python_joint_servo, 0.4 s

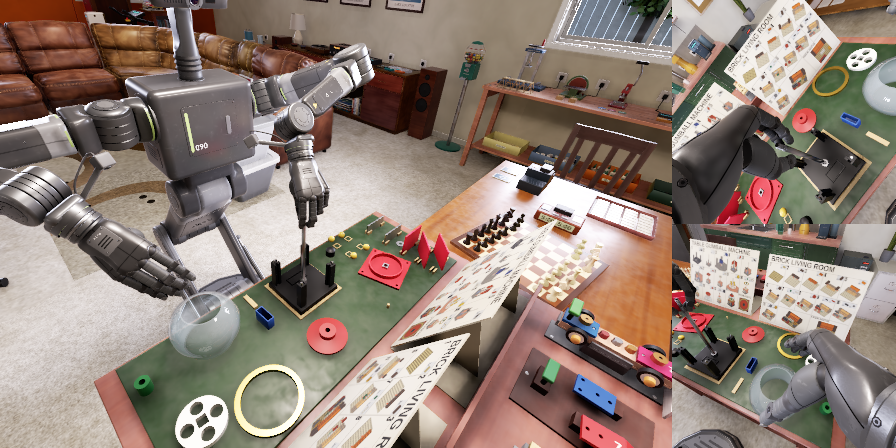R joints 83 89 -77 119 -78 46 -148, 412 -292 244, -5 54 -84, 100 8 0, 96, tips 15 -12 123, 21 106 124, 4 106 125, -13 107 122, -28 104 102. L joints 118 22 -110 108 75 -58 72, 469 -8 243, 0 1 -100, -93 37 1, 13, tips 15 -32 125, 24 -61 125, 6 -61 125, -10 -41 65, -22 -39 59. Torso joints 304. Base. Camera 918 -409 680, -53 61 -59, 72 69 7
right.servo_j([1.442, 1.549, -1.349, 2.072, -1.357, 0.811, -2.577])
right.gripper.move(0.096)
right.move_thumb(0.015, -0.012, 0.123)
right.move_index(0.021, 0.106, 0.124)
right.move_middle(0.004, 0.106, 0.125)
right.move_ring(-0.013, 0.107, 0.122)
right.move_little(-0.028, 0.104, 0.102)
left.servo_j([2.064, 0.386, -1.928, 1.884, 1.303, -1.004, 1.255])
left.gripper.move(0.013)
left.move_thumb(0.015, -0.032, 0.125)
left.move_index(0.024, -0.061, 0.125)
left.move_middle(0.006, -0.061, 0.125)
left.move_ring(-0.010, -0.041, 0.065)
left.move_little(-0.022, -0.039, 0.059)
torso.move(0.304)
base.move(0.000, 0.000, 0.000)

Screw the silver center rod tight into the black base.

right.servo_j([1.444, 1.549, -1.348, 2.073, -1.357, 0.813, -2.576])
left.servo_j([2.082, 0.093, -1.927, 1.692, 1.443, -1.538, 2.090])
left.move_ring(-0.010, -0.041, 0.066)
